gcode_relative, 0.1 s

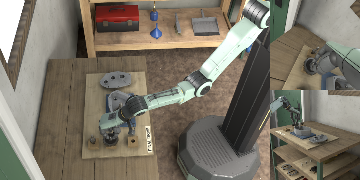R 809 59 84, 0 0 -100, 87 -49 0, 0, tips 19 42 149, 22 69 150, 8 53 80, -14 49 72. Camera 1005 838 1371, -24 -59 -77, -93 38 0

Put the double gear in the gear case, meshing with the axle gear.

G91 G1 X0.0 Y0.1 Z4.3
M100 (middle) 0.0 0.1 -1.4
M100 (ring) 0.0 0.4 -1.5
